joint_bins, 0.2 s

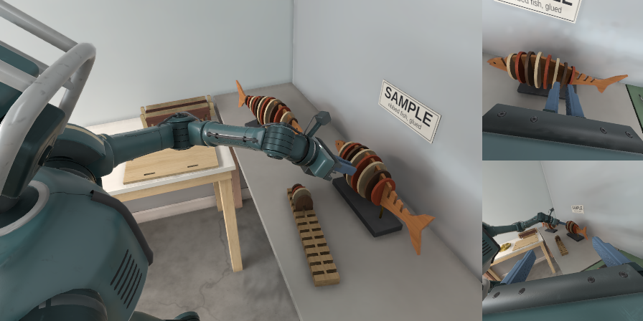R joints -11 48 57 107 -48 88 -45, 333 -407 316, 53 84 -8, 85 -53 -2, 110. L joints 70 31 -69 96 29 -65 -125, 644 95 186, 82 -15 -55, -18 -98 0, 13. Torso joints 299. Base. Camera 204 -372 681, 27 75 -60, 91 -40 -8

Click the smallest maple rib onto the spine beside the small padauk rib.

128 128 128 128 128 128 128 255 121 158 131 163 134 129 129 31 128 128 128 128
